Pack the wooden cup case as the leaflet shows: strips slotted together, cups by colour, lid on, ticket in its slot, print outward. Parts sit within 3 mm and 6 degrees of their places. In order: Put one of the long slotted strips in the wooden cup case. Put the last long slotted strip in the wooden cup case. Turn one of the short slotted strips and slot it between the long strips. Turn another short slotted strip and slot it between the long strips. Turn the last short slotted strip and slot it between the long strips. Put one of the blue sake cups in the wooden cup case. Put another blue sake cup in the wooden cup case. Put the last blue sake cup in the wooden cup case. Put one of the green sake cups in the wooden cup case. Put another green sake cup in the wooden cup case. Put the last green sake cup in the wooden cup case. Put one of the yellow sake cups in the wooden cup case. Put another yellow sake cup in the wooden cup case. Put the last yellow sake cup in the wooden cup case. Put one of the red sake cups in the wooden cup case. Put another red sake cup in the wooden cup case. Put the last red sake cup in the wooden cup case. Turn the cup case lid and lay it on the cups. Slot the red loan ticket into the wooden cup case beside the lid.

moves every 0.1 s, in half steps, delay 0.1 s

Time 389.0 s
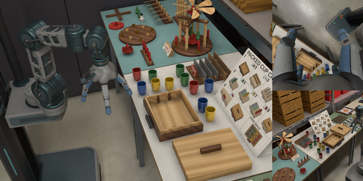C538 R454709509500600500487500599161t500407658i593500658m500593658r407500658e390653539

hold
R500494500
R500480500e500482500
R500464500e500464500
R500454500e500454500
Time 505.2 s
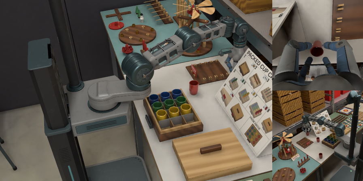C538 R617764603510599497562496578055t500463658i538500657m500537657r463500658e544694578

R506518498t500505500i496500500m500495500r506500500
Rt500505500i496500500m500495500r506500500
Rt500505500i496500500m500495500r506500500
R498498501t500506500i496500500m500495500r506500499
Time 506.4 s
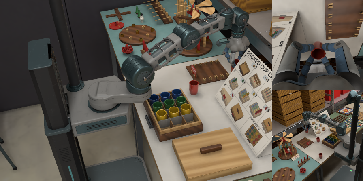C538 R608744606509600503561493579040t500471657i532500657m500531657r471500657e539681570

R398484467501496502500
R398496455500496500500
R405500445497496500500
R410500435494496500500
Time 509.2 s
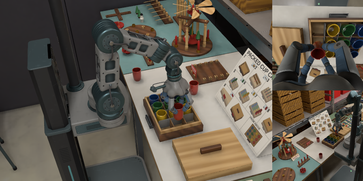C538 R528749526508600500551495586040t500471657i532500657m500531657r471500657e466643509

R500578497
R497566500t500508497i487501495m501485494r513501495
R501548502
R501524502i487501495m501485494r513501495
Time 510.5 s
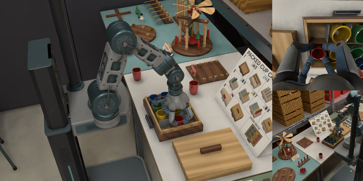C538 R528764526508600501551495586045t500469657i535500657m500533658r469500658e475646512

R502466506t500486500i511500500m500510500r488500500
R510450523t500490500i506500500m500506500r492500500
R523446554t500498500i500500501
R535458581500498503500i498500500
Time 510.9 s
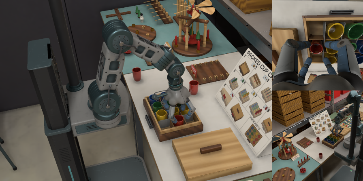C538 R530755531509600501551495586066t500457657i543500657m500541657r459500658e472644512

R540478595500500506500i498500500
R542492601500500506500
R543498603500500506500
R543500603
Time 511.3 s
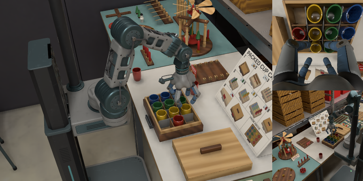C538 R540752554504600500551498586064t500458657i542500657m500541657r459500658e484646521

R543500603500500503500
R543500603500500503500
R543500603501500504500
R542504601501500504500
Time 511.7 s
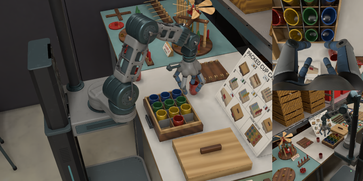C538 R548752573501600500552499586064t500458657i542500657m500541657r459500658e497651535

R539508598e554538567
R535518583
R524528559500500500500
R515528532
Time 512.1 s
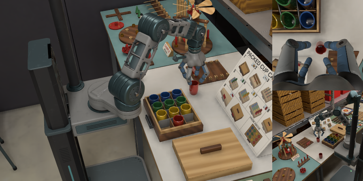C538 R555755590500600500552501586064t500458657i542500657m500541657r459500658e507658547

hold
hold
hold
hold
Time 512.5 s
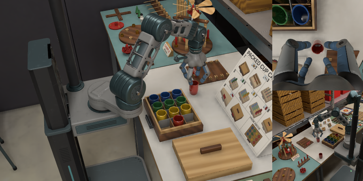C538 R556757592500600500552500586064t500458657i542500657m500541657r459500658e508659549

R500520500500498500500t500504500i495500500m500495500r505500500
R499538498
R500542500t500504500m500495500r505500500
R500532500t500504500i495500500m500495500r505500500
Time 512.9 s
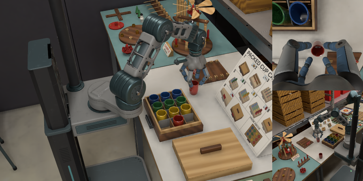C538 R556764592500600500551500586055t500462657i537500657m500537657r463500658e510661550

R500520500t500504500m500495500r505500500
Rt500504500i496500500m500495500r505500500
R500500500t500504500i496500500m500495500r505500500
R500496500t500504500i496500500m500495500r505500500
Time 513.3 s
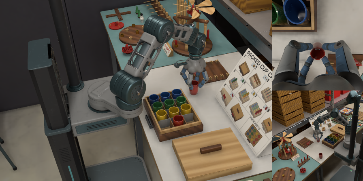C538 R556766592500600500551500586046t500467657i533500657m500532657r468500658e511662551

R500488500t500504500i496500500m500495500r505500500
R500472500t500499500i499500500m500498499r502500499
R500446500t500503499i494500498m500493497r507500497
R497424497t500507497i489500496m500488495r512500495
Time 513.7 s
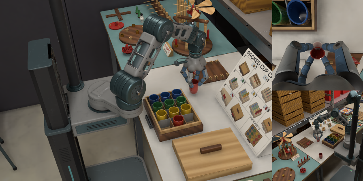C538 R555760592500600500551500586044t500467657i532500658m500530658r470500658e509659549

R489414481t500509496i486500494m500486494r514500494
R476416460
R460440435
R448466415
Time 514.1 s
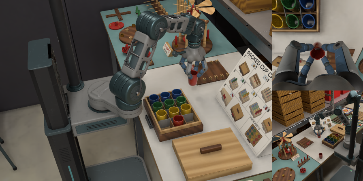C538 R551744584500600500551500586042t500469656i530500657m500530657r471500657e500651540

R443486406t500507498
R442496405
R441500403
R442500405
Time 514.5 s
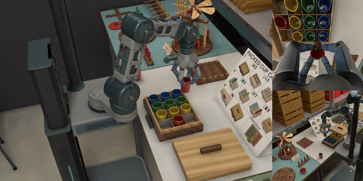C538 R537742562500600500551499586042t500469656i530500657m500529657r471500657e486646525

R442500405
R444500404
R444498404
R442498405
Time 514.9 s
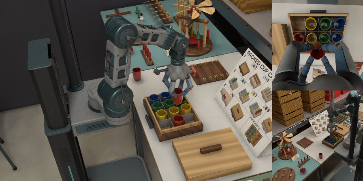C538 R527742544500600500551499586042t500469656i530500657m500529657r471500657e471642513

R442502408
R444504411
R456508427
R469510448
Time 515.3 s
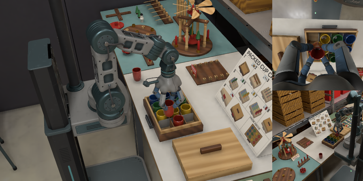C538 R516743526500600501551499586042t500469656i530500657m500529657r471500657e456642506

R485508473
hold
hold
hold
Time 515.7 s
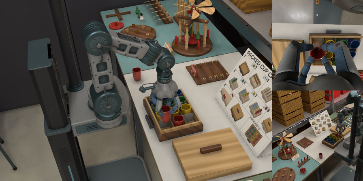C538 R514744523500600500551500586042t500469656i530500657m500529657r471500657e454642506

R500500500
R500504500
R500524500
R500546500
R500568500
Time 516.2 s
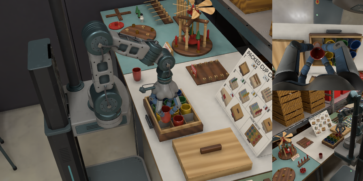C538 R514749523500600500551500586042t500469656i530500657m500529657r471500657e458642507

R500576500e553514518
R500566500e543518516
R497548500e533514511
R501524502e515508505
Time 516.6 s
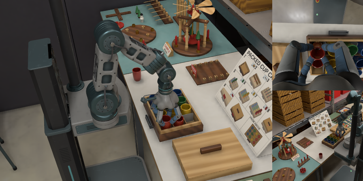C538 R513763523500600500551500586042t500469656i530500657m500529657r471500657e467644510

R503508500
hold
hold
R500500500
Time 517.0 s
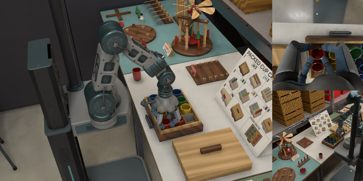C538 R514764523500600500551500586042t500469656i530500657m500529657r471500657e468645510

Rt500504499i493500498m500493498r507500498
R500498500t500501500i499500500m500501500r501500500
Rt500498500i502500500m500502500r498500500
Rt500496500i504500500m500504500r496500500
R500486503t500490500i509500500m500510500r489500500
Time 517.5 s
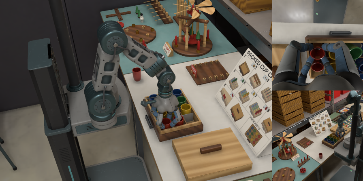C538 R514764523500600500551500586046t500467657i532500657m500532657r469500658e467645510

R498464507i509500500m500510500r489500500
R491450529t500495500m500507500r492500500
R481448561i503500500
R473460589
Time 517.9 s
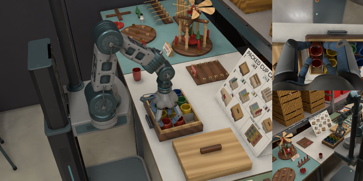C538 R513756527500600500551500586064t500458657i541500657m500541657r459500658e461643509

R469478603t500500501
R468492610
R467498612
R467500612501500502500
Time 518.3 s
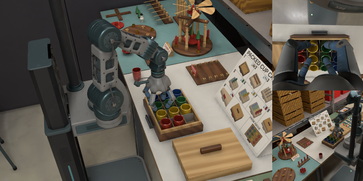C538 R506752548500600499551500586064t500458658i541500657m500541657r458500658e463642513

R468500610
R468500610e546504547
R466500611e555502555
R469500611e555502564
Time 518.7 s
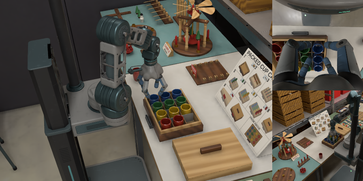C538 R499752571500600499551501586064t500458658i541500657m500541657r458500658e473643523

R469500611
R466500611
R466500611
R469500611
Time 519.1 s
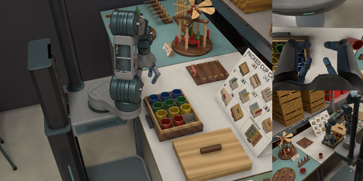C538 R491752597500600499551501586064t500458658i541500657m500541657r458500658e480645540

R469500611
R468502610
R468508607
R473518592
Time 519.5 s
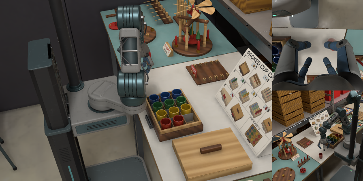C538 R486752618500600499551501586064t500458658i541500657m500541657r458500658e483650559

R479530565
R489528536
R496516514
hold
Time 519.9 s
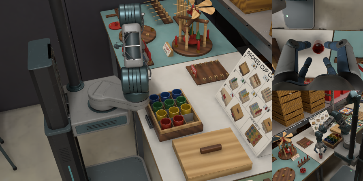C538 R482757630500600499551501586064t500458658i541500657m500541657r458500658e483654569

hold
hold
R500516497t500506500i495500500m500495500r505500500
R500534497
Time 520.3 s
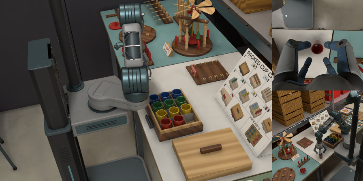C538 R482758630500600500551500586064t500459658i541500657m500541657r458500658e483654569

R500540497t500506500m500495500r505500500
R502534499502500499500t500506500i496500500m500495500r505500500e495518510
R502520499t500506500i496500500m500495500r505500500
Rt500506500i496500500m500495500r505500500
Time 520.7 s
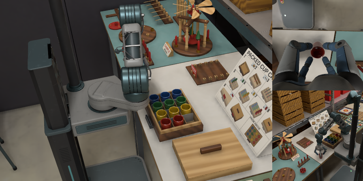C538 R482765629500600500551500586049t500467658i536500657m500535657r465500658e482657571

R500500500500500500500t500506500i496500500m500495500r505500500
R500498500t500501499i496500500m500498500r505500500
R500488500i501500500m500500499r505500500
R500472500t500503499i499500500m500498499r501500500
